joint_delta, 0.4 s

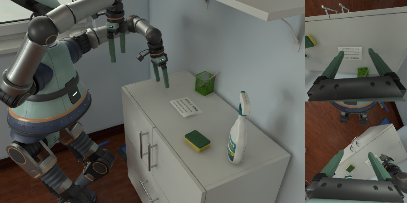R joints 145 -2 -106 69 -33 97 -114, 344 50 342, 0 0 -100, 0 100 0, 80. L joints 103 51 -90 104 92 -91 100, 470 233 136, 18 0 -98, -71 69 -13, 80. Torso joints 251. Camera 834 -921 846, -28 78 -56, 94 33 -1

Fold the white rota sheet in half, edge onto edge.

R501500500501500500500500 L508509506523502492513500
